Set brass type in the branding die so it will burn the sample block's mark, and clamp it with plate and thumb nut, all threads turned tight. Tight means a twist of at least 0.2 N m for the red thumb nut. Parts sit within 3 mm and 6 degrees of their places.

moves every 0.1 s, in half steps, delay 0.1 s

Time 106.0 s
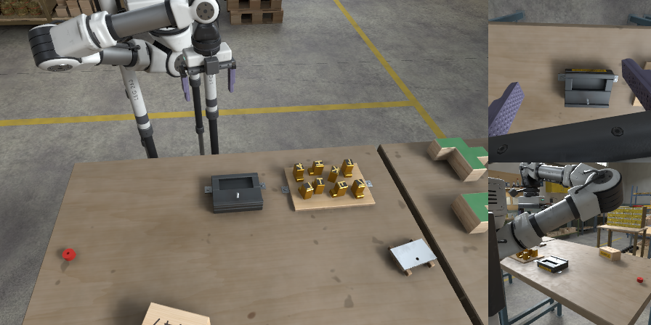C547 R481627431500600500593500536110e395593424

hold
B501502500
B504506500
B507513500
B511520500
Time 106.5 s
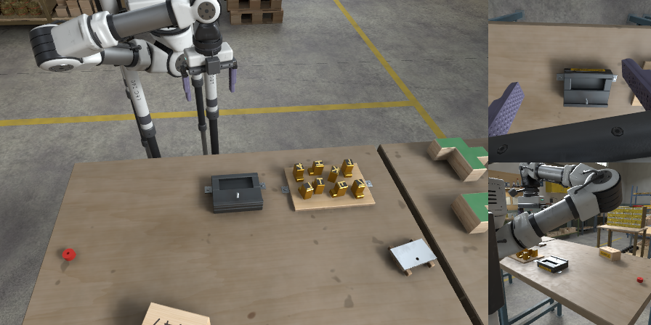C547 R483627431500600500593500537110e396592424

B515526500
B518531500
B520536499
B522539499
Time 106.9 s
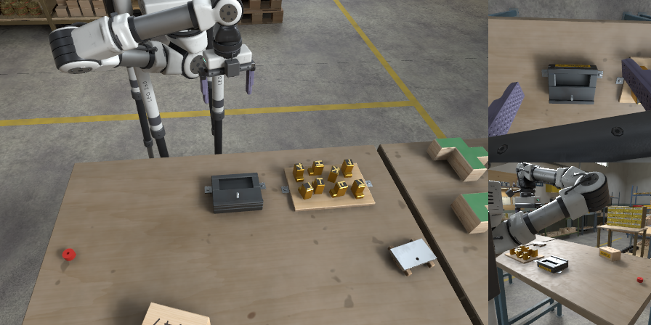C547 R496627429500600500593500536110e407593422

B523542499
B524543500
B524543500
B524541500
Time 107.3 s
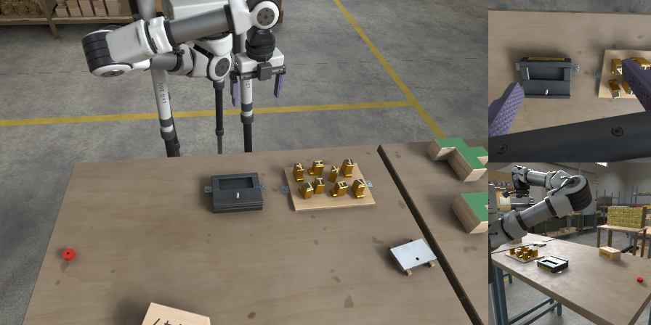C547 R515627426500600500593500536110e426593420

B522539500
B521536499
B518533499
B515528500
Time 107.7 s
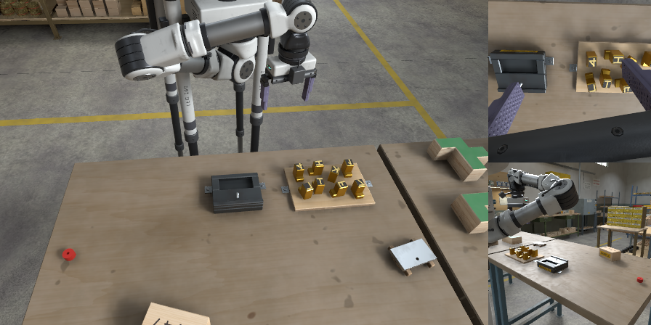C547 R534627423500600500593500536110e445592417

B512522500
B509515500
B505508500
hold
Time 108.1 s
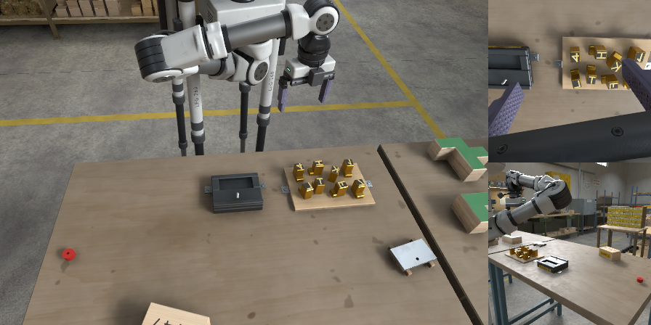C547 R543627422500600500593500536110e456592415

hold
hold
hold
hold
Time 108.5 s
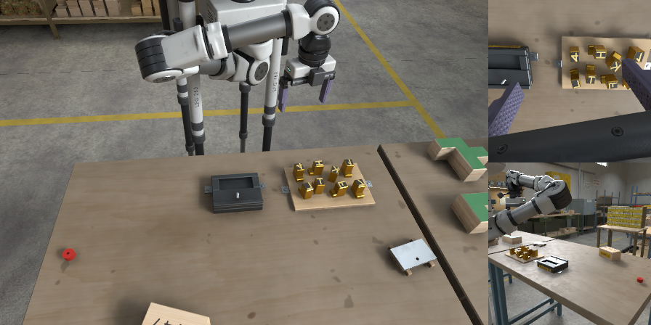C547 R543627422500600500593500536110e456592415

R513510493500514500460
R530522484500532500460
R550534472500550500460e536490477
R561542466500564498500e553508457
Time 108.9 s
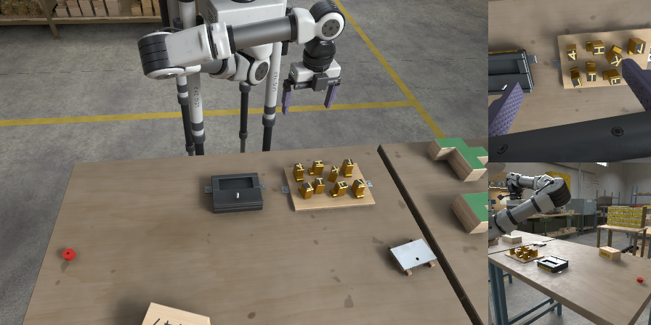C547 R547630419500600500598500522110e458590415

R568548463500572498460e563526443
R570550462500574498460e565526447
R571550464500574500461e568530448
R571548464498574500500e566522459
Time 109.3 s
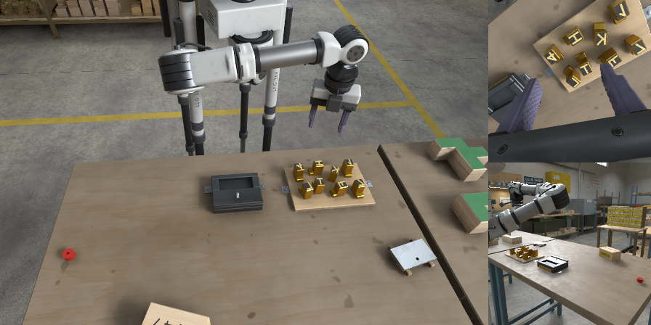C547 R561640412500600501596500472059e470594405

R570548462498574498500e566528461
R568550463498574498500e561518470
R571550464500572498500
R568550463500572500500e563516478
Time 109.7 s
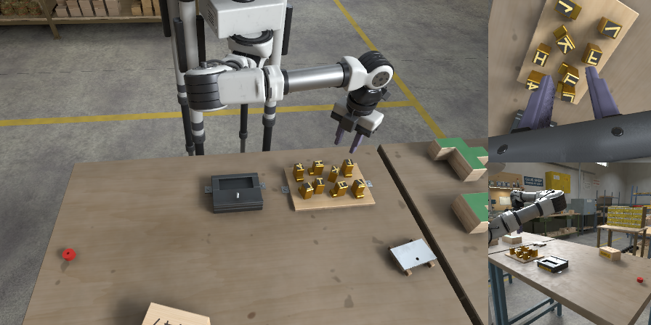C547 R575651405500600500568501427035e484598397

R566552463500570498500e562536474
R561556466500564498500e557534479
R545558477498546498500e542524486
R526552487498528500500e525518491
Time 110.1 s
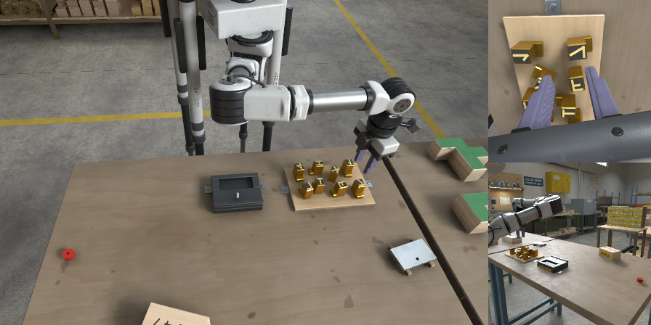C547 R588662398500600501528501404035e497603393

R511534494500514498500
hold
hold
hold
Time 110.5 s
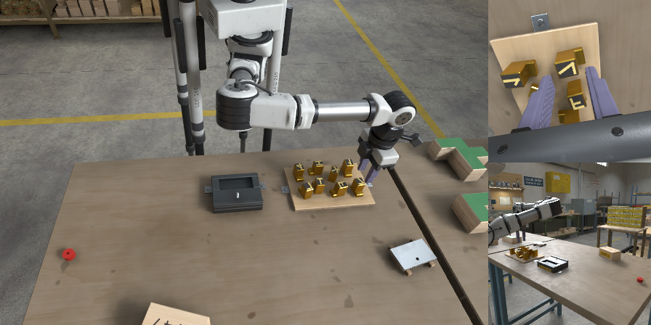C547 R591668396500600500519500402035e500606391

hold
R499504518
R499510537500498500500
R500528533
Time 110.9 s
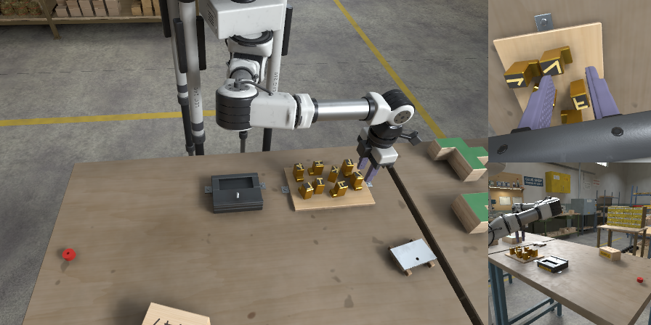C547 R590668399501600500519500402035e500606391

R499546516
R501556504
R500552500
R500534498
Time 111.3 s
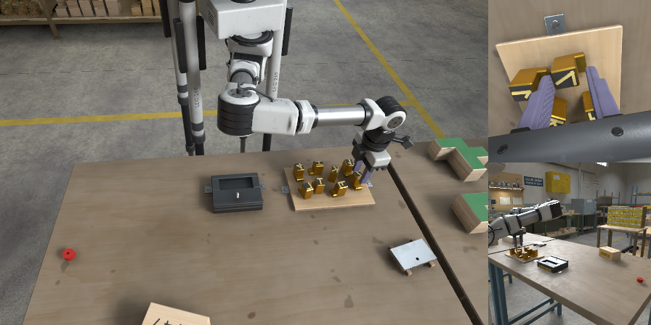C547 R590676402500600500520500402036e501609390

R500516498500500500464
hold
R500498500
hold
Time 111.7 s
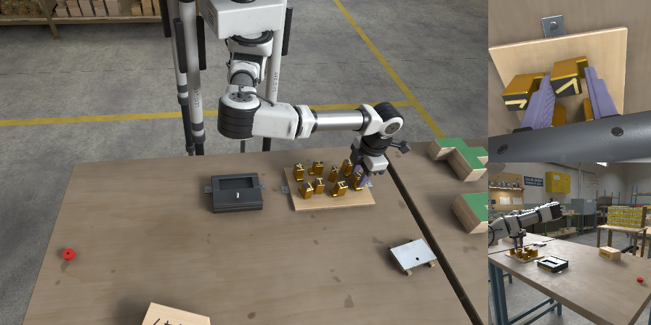C547 R590680402500600500520500402028e501611390

hold
hold
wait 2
R500476500
R500448500
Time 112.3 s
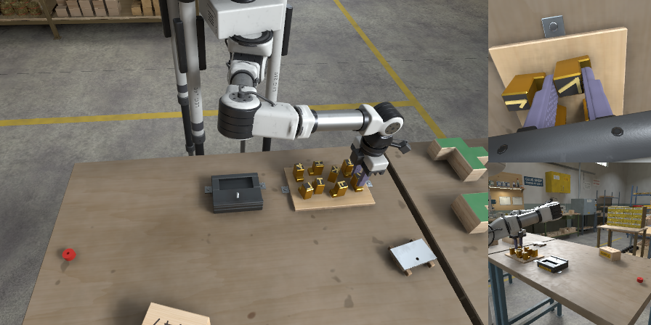C547 R590680402500600501520501402028e502611390

R496420499
R486412501
R459434500500502500500
R431464499
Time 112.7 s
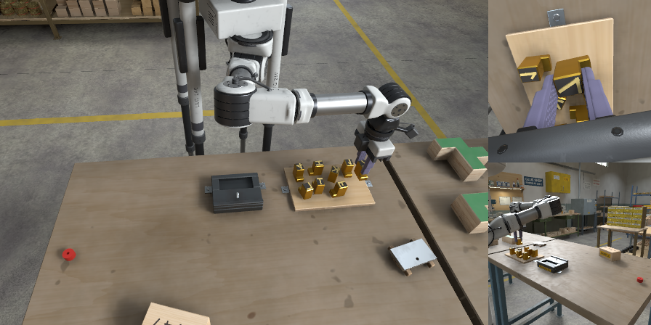C547 R589666402500600500520500402028e499604392

R402488496500502500500
R385498497500504500500
R375504497500504502500
R371504498500504502500
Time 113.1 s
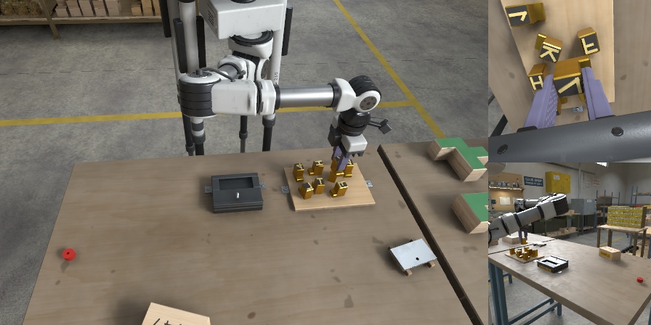C547 R568662402501600500517500402028e480603397

R369504496500504502500
R369504496
R369504496500504500500
R369504498500504500500
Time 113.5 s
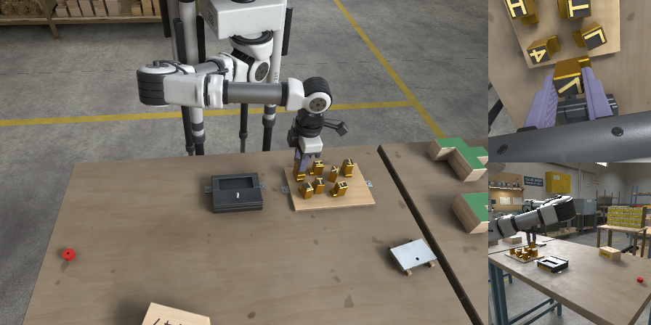C547 R541663401500600500515500401028e455606410

R371504498500504502500
R377502497500504502500
R398502497
R426502498
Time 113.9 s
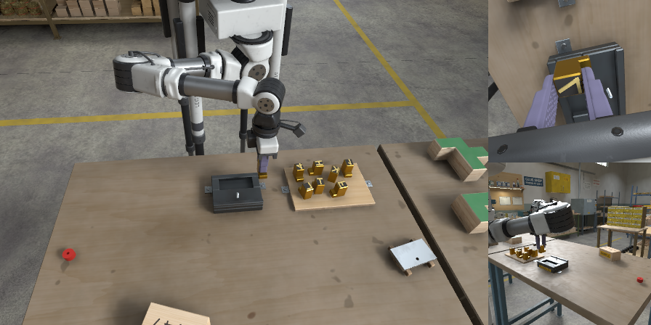C547 R515664400500600500512500401028e434612432

R461500499
hold
hold
hold
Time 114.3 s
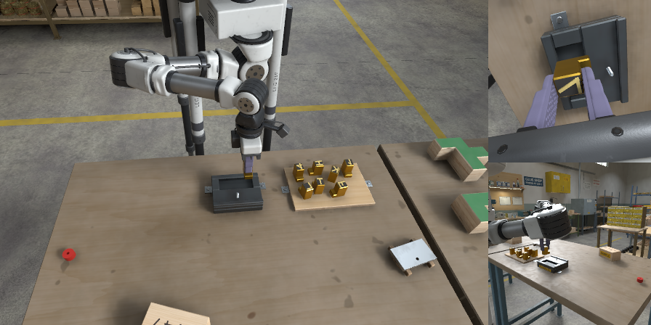C547 R508664400500600500512500401028e428615441

R500506502
R501512506500502500500
R501522506
R500530502
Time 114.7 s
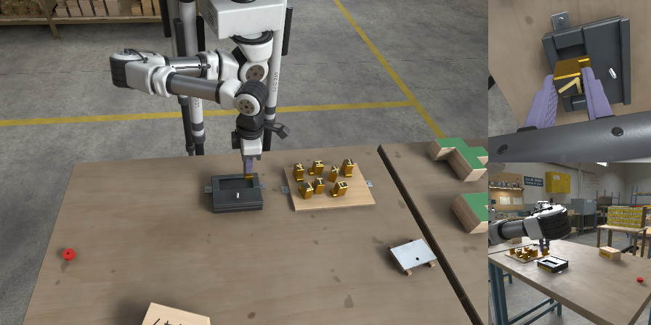C547 R509666401500600500511500401028e428616441

R500534500
R500534500
R502530502
R504526501
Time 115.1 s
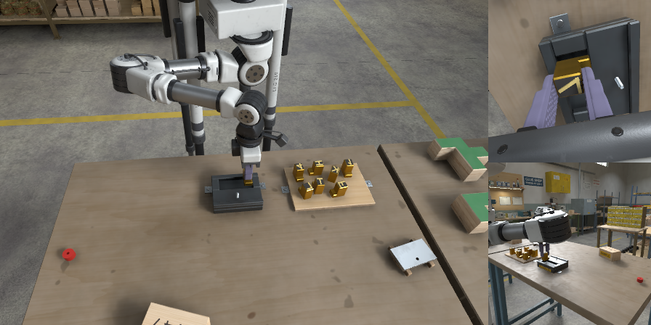C547 R509673401500600500511500401028e428619440

R504520499
R502514500
R500510500
R500506500
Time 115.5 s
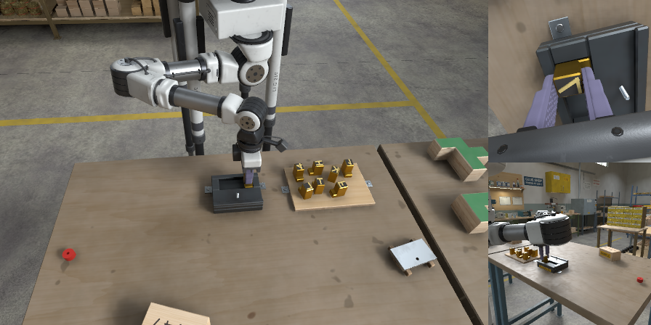C547 R509678401500600500511500401028e428621440

R500504500
hold
hold
R500498500
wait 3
R500500500500500500510
R500500500500500500508
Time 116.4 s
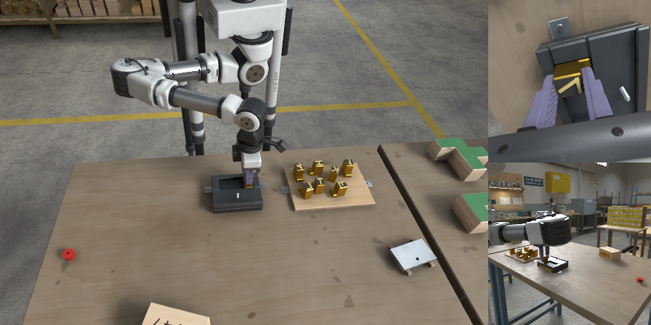C547 R509678401500600500511500401028e428621440

hold
hold
hold
hold
R500492500
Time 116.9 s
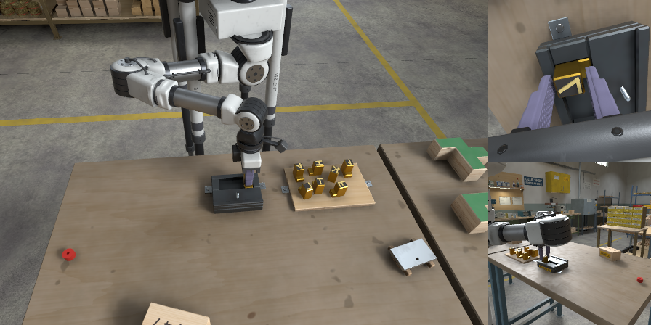C547 R509678401500600500511500401036e428621440

R500470500
R511452502
R534452510500498500500
R562464517500496500500
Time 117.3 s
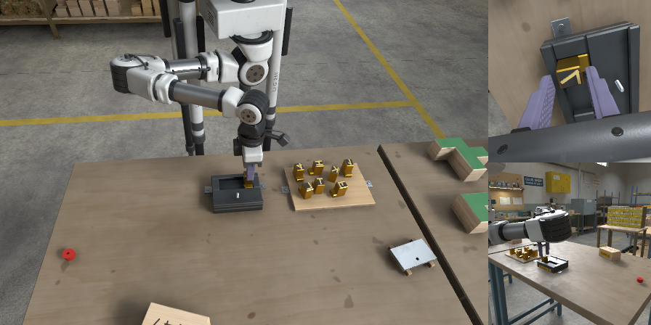C547 R511671401500600500511500401036e428618439

R590486522500494500500
R608502524500492500500
R619510528502492500500
R615508529502494498500
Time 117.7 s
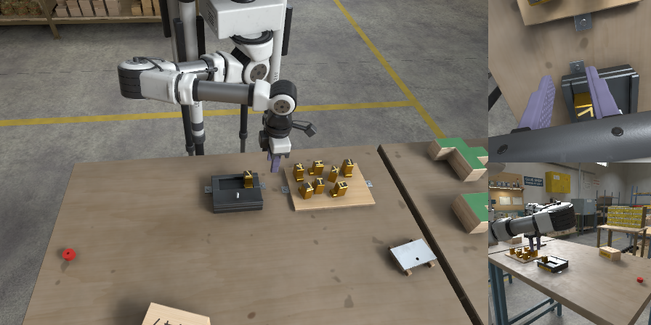C547 R529669406499600500516500401036e439612424

R592506523500496498500
R562504517500496498500
R530502507
hold
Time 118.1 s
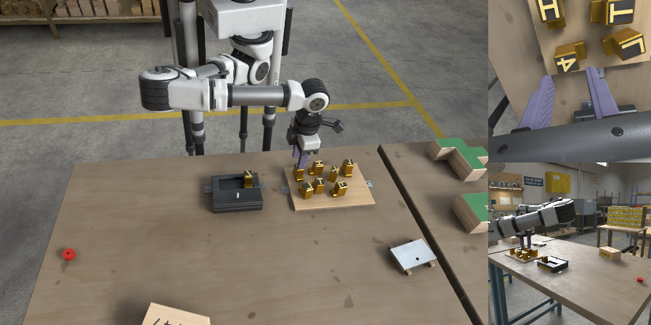C547 R546670411500600500519500402036e455608409

R500500500
R500500500500500500500
hold
R500508500
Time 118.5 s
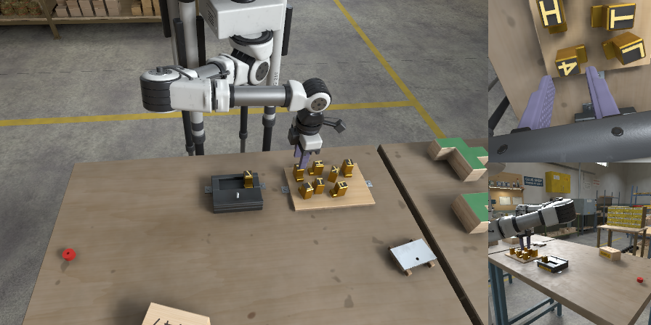C547 R547670410500600500519500402036e457608408

R505524503500498500500
R507540505
R505548503
R500544502
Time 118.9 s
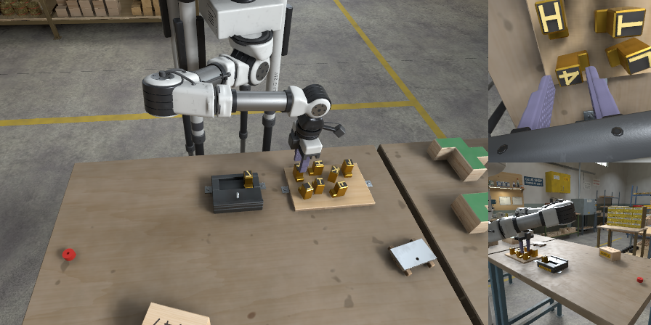C547 R548676411500600500520500402036e458610406

R500524500
hold
hold
R500500500500500500464
hold
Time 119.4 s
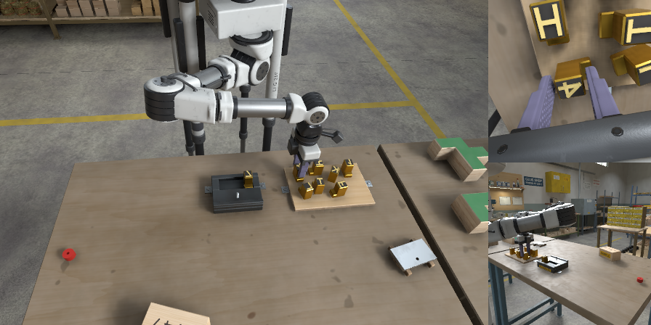C547 R548680411500600500520500402036e458613405

hold
hold
hold
hold
hold
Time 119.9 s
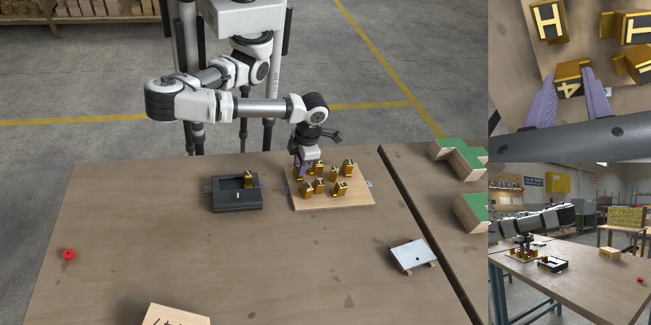C547 R548680411500600500520500402028e458613405

hold
R500472500
R498442500
R491418498
R481414495
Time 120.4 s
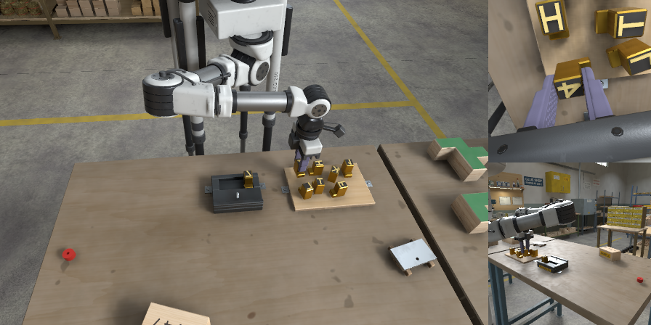C547 R547673411500600500520500402028e458610406

R453438489500502500500
R423470482500504500500
R396496475500506500500
R379504472500506500500
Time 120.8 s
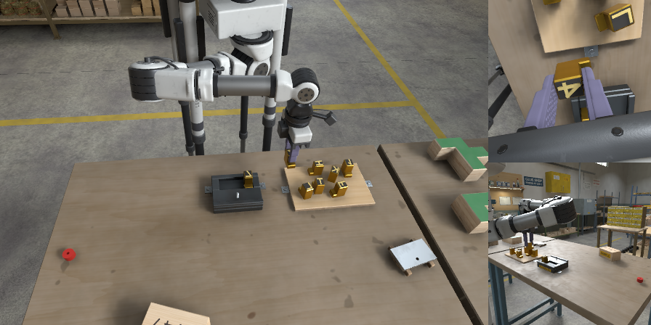C547 R536662408500600500518500402028e448607415

R370508472500508502500
R372506471500508502500
R394506475500506502500
R423504482
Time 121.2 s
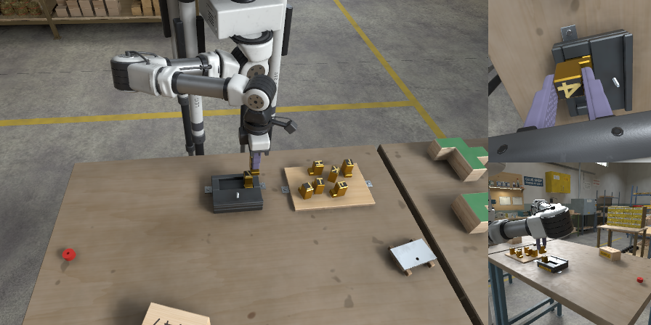C547 R510664402501600500513500401028e430615437

R459502489
hold
hold
hold
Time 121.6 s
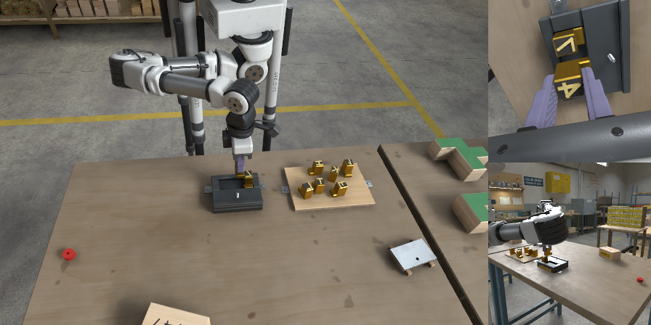C547 R503664400500600500513500401028e426618445

R500506500500502500500
R500514500
R500524500
R500530500
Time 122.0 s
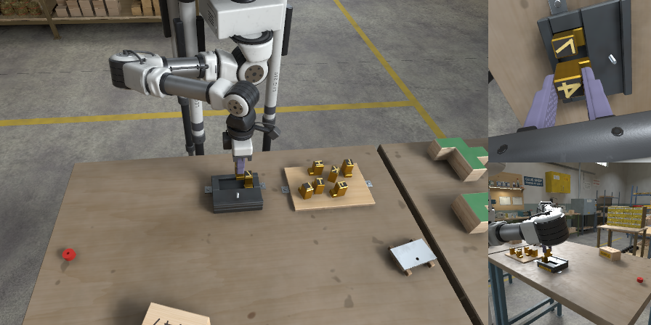C547 R503666400500600500512500401028e426619445

R500534500
R502534500
R502530500
R504526501
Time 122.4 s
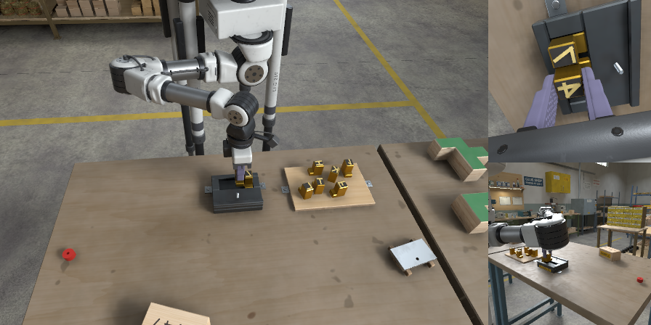C547 R503673400500600500512500401028e425623445

R502518502
R502514500
R500510500
R500508500
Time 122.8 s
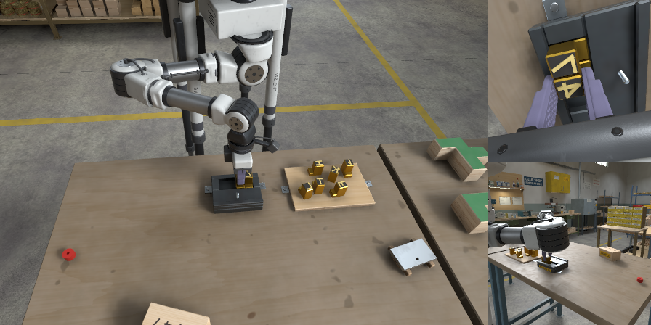C547 R504678400500600500512500401028e425625445

hold
hold
R500498500
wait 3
R500500500500500500510
R500500500500500500508
hold
hold
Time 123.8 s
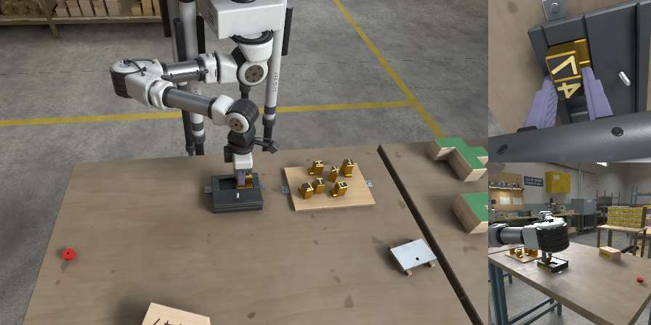C547 R504678400500600500512500401028e425625445

hold
hold
hold
R500484500
R500464500
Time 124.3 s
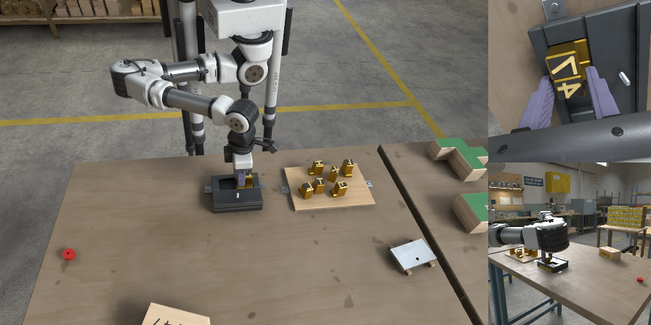C547 R504678400500600500512500401036e425625444

R516450499
R536450499500502500500
R562466496500504500500
R582488495500504500500
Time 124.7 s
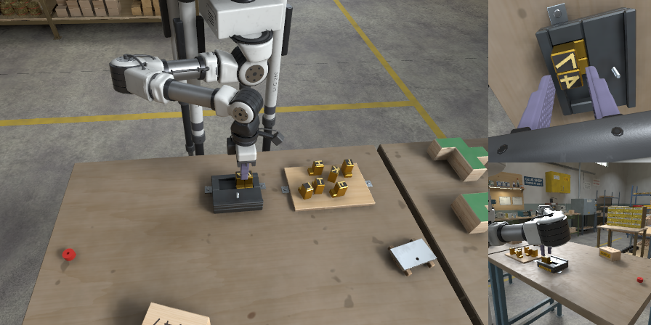C547 R507669400500600500511500401036e427620441

R602502493500504500500
R615506492500506500500
R621506491500506498500
R621506493500506498500
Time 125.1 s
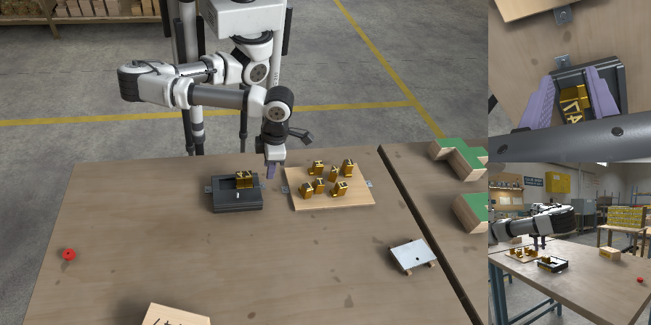C547 R527668399499600500508501400036e440614422

R619506494500506498500
R615506492
R597504494498504500500
R573504496
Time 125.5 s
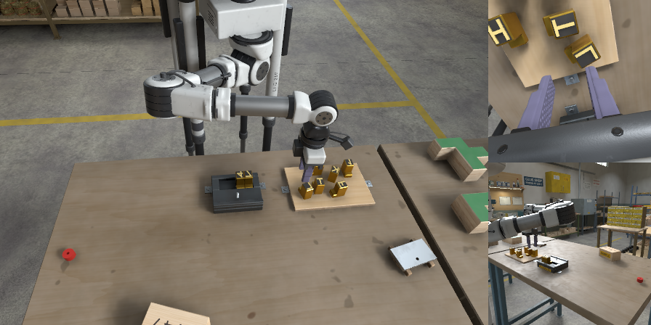C547 R551669398500600501504501400036e461610404

R540502498500502498500
hold
R502500500
hold
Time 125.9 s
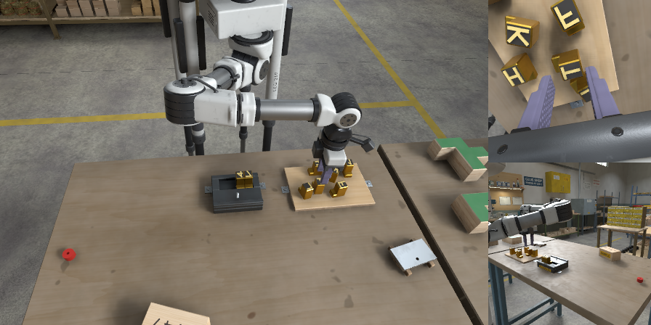C547 R561670397500600500502500400036e471609399

hold
R498514498500496500500
R497534496500492500500
R497546496500492500500
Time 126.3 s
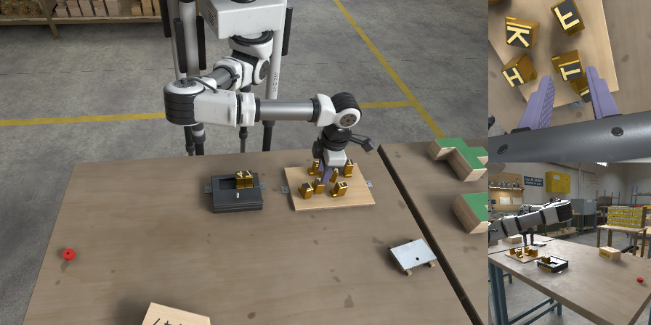C547 R561671397500600500503500400036e471610399

R500548498
R500532500
hold
hold
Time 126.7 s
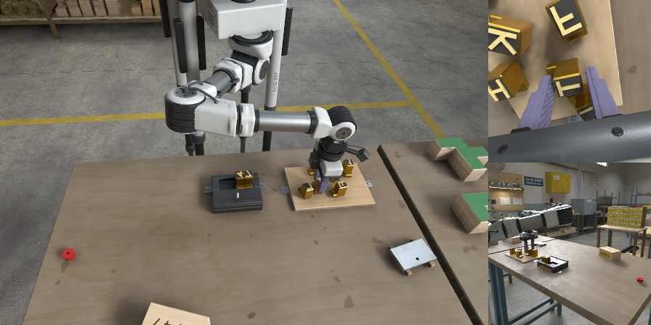C547 R561680397500600500507500400036e471614398

R500500500500500500464
hold
hold
hold
hold
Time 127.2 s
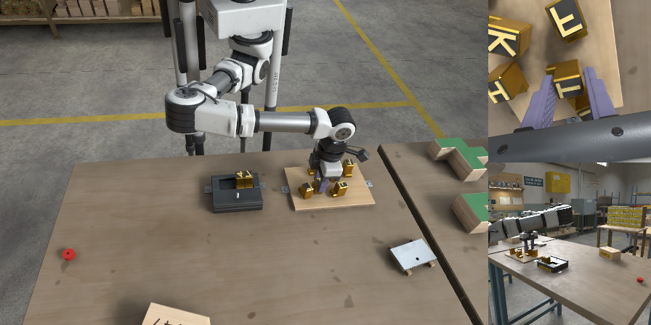C547 R561680397500600500507500400028e471614398

hold
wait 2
R500476500
R498448500
R498422500500502500500e496470509
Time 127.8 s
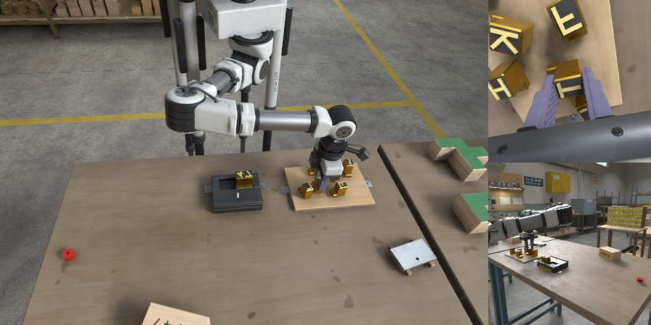C547 R561677397500600500507500400028e471614398

R494414501500508500500
R482434501500526500500
R467462500500546500500
R454486503500564500500
